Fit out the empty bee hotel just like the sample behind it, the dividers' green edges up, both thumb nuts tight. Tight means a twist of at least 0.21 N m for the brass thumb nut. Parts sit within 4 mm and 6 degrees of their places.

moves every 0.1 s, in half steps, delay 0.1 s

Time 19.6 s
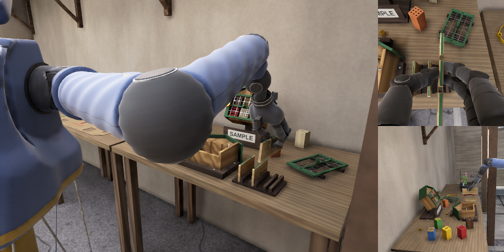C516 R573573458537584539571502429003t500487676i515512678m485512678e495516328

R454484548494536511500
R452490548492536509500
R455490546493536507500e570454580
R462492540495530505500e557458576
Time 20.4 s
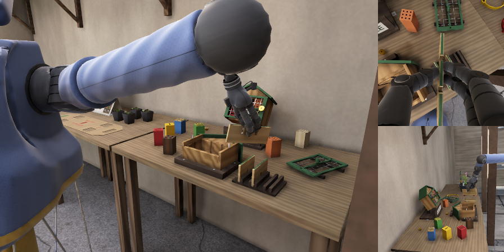C516 R557568474540590513529501404003t500487676i515512678m485512678e518490356

R473494527498520502500e517436562
R473494525498522502500e515436564
R473496525498522500500e512438567
R473496527498520500500e510440569
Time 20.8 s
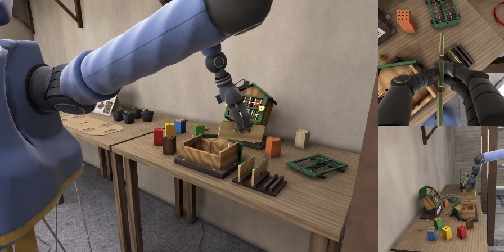C516 R551568480541591505513499401003t500487676i515512678m485512678e522475370

R473496525498518500500e508446569
R473494523498520500500e505446570
R473494523498520500500e503448570
R473496523498520498500e503452574
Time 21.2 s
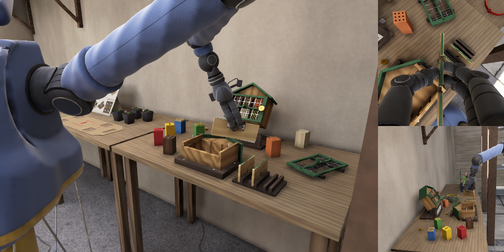C516 R546567485542591497498497400003t500487676i515512678m485512678e523461386

R475496524496520497500e504456576
R473496525496520497500e502458578
R473496525499520496500e498462575
R471496525499522496500e496464577
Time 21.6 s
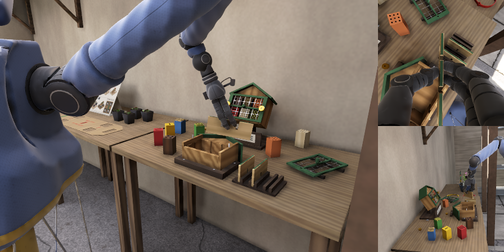C516 R540567490542590488483495402003t500487676i515512678m485512678e524450403

R471496523499522496500e496466579
R471496525499522496500e493468582
R471496527497522495500e490470586
R468498529497524493500e489474592
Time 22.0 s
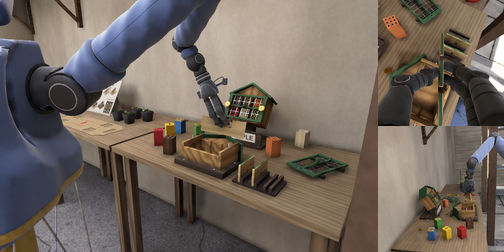C516 R535567496543588480466495406003t500487676i515512678m485512678e522441422

R466496530498524491500e484474595
R466498530498526491500e482476596
R464504530498526491500e479480600
R464510532498526489500e468476608
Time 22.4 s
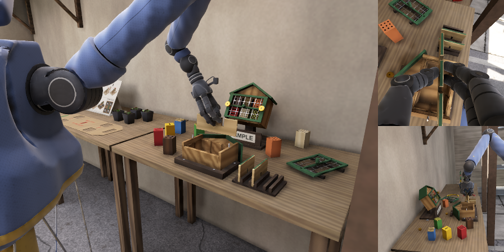C516 R528567503543585469449495414003t500487676i515512678m485512678e517434444

R471520527500522492500e467480600
R481532515499512496500e474488573
R494532501e484494544
R499516496e495500517
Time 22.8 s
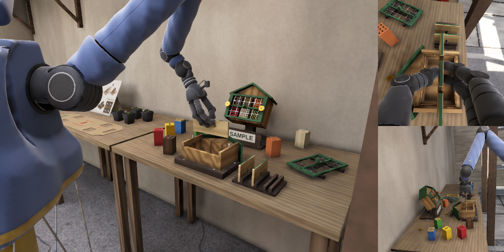C516 R522572508543581461436497423003t500487676i515512678m485512678e510429466

Re504502499
hold
R496498499502500500500
hold
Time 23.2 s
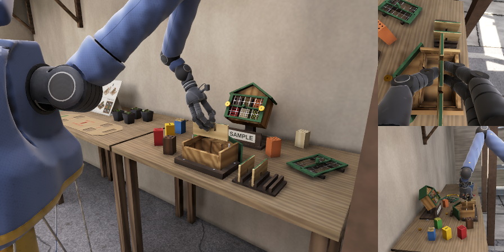C516 R522575508543582461436497423003t500487676i515512678m485512678e508428468

hold
hold
hold
R497496495
R497496493
